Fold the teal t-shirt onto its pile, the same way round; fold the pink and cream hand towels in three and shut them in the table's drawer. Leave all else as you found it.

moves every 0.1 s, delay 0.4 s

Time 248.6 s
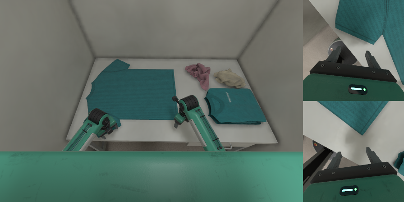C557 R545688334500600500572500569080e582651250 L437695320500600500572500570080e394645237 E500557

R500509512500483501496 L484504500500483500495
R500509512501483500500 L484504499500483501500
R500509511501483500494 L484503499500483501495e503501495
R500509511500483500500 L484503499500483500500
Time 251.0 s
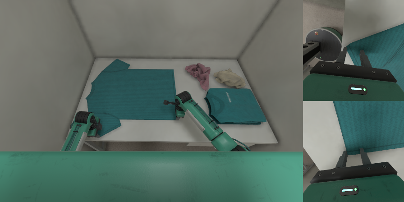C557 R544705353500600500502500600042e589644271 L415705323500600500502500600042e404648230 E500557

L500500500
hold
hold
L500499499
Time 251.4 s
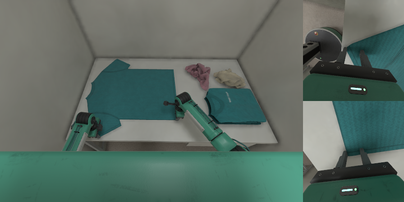C557 R544708353500600500502500600042e589644271 L415708323500600500502500600042e404648230 E500557

R500500500 L500500500
R500502502 L499501501
R500503503 L499503501
R500504501 L500504501
R500505499 L500504500
hold
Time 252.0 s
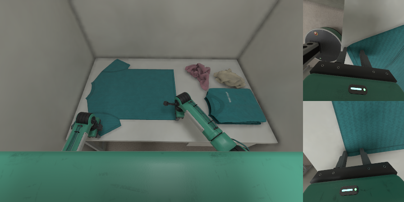C557 R544708353500600500502500600042e589644271 L415708324500600500502500600042e404648231 E500557

hold
R500503499499500500495 L500503499500500500494
R500502499499500500490 L500502499500500500490
L500501499
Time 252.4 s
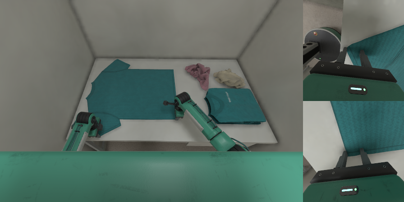C557 R544709355500600501502499600042e588644273 L415709325500600500502500600042e404648232 E500557

hold
hold
R500502498499500501494 L500502499500500501493
hold
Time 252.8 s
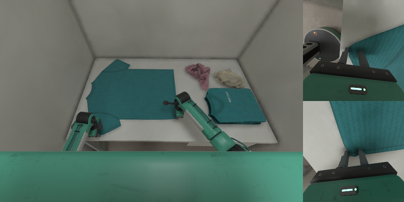C557 R544708355500600501502499600031e588644273 L415708325500600500502500600032e404648232 E500557

hold
R500502497500500500495 L500502498500500500495
hold
hold
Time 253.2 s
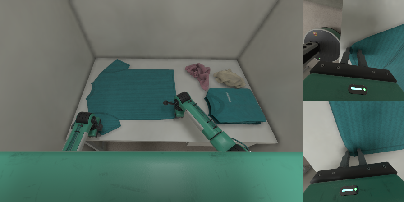C557 R544708354500600500502500600026e588644272 L415708325500600500502500600025e404648232 E500557

R501502498499500500493 L500502499499500500494
hold
hold
R500502498500500500496 L500501498500500500495
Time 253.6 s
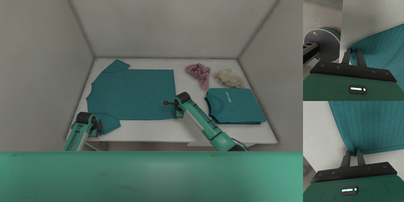C557 R544708354500600501502499600021e588644272 L415708324500600501502499600021e404648231 E500557

hold
hold
R500502498499500500496 L500502499500500500496
hold
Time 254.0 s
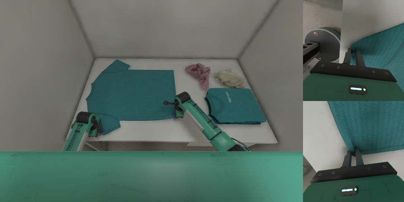C557 R544708354500600501502499600011e588644272 L415708325500600500502500600011e404648232 E500557

hold
hold
hold
hold
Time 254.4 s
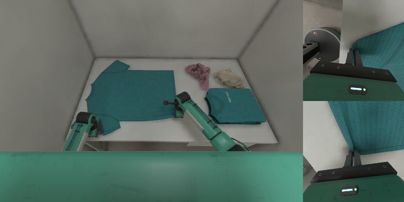C557 R544708354500600500502500600006e588644272 L415708325500600500502500600005e404648232 E500557

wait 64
R501497496 L500496497
R501493494 L500491495
R500492493 L500489493
R500492492 L501489491e495497495
R500494490e500502492 L501492490
R500496488 L500494489
R500498486 L500495486
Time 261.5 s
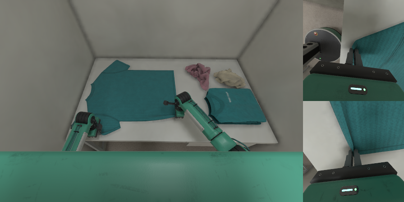C557 R544707353500600500502500600006e589644271 L415707323500600500502500600005e404648230 E500557

R500498484 L500495483
R500498481 L500496481
R500498478 L500496479
R500498476 L500496476
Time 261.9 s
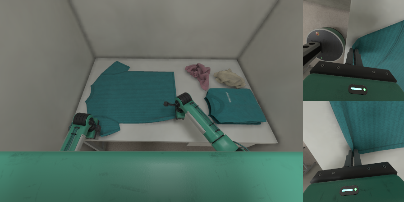C557 R544705350500600500502500600006e590645268 L415704320500600500502500600005e402647227 E500557

R500499474 L500496474
R500499472 L500497472
R501499470 L500498470e496490473
R501499468 L500499467e495488471
